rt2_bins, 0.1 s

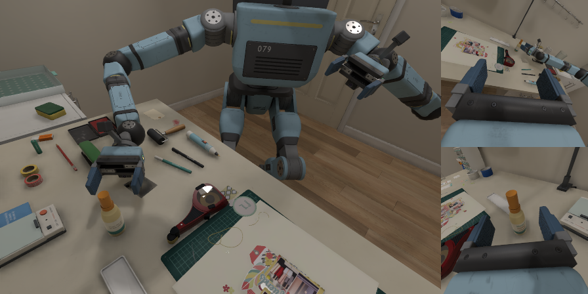R 758 -469 100, 99 9 -14, 9 -100 0, 84. L 536 84 303, 61 -78 -12, -74 -62 27, 94. Camera 1094 -244 493, -79 2 -61, -2 100 6

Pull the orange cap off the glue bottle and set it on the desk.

0 137 129 119 128 128 128 65 128 128 128 128 128 128 0
